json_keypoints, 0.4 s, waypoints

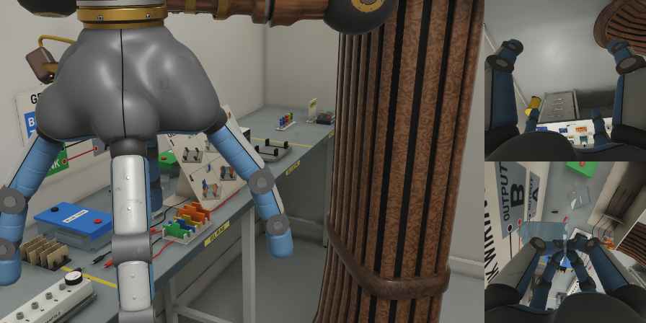R 562 -625 365, 0 1 -100, -44 90 1, 6, tips 0 -13 178, 14 1 178, 1 13 178, -13 -1 178. L 403 632 498, 0 0 -100, 0 -100 0, 195, tips 0 110 179, 110 0 179, 0 -110 179, -110 0 179. Base. Camera 373 976 702, -13 -93 -35, -99 15 -2
{"right": {"points": [561.9, -626.0, 484.9, 567.5, -636.8, 364.8, 555.9, -613.2, 365.0], "thumb": [0.0, -12.9, 178.3], "index": [13.6, 0.6, 178.0], "middle": [0.9, 13.1, 178.1], "ring": [-12.7, -0.8, 177.9]}, "left": {"points": [403.7, 632.1, 618.4, 403.4, 524.5, 498.3, 403.4, 739.9, 498.4], "thumb": [0.0, 109.7, 178.9], "index": [109.7, 0.0, 178.9], "middle": [0.0, -109.8, 178.8], "ring": [-109.8, 0.0, 178.8]}, "base": [0.0, 0.0, 0.000]}

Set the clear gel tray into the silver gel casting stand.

{"right": {"points": [562.0, -623.6, 485.9, 566.5, -632.5, 365.9, 557.7, -614.5, 365.9], "thumb": [0.0, -3.1, 172.4], "index": [0.5, -7.2, 170.0], "middle": [-3.1, 0.2, 171.0], "ring": [-0.6, 4.1, 170.8]}, "left": {"points": [404.7, 634.4, 617.1, 404.5, 526.7, 497.1, 404.4, 742.1, 497.2]}, "base": [-5.1, -5.1, -0.020]}
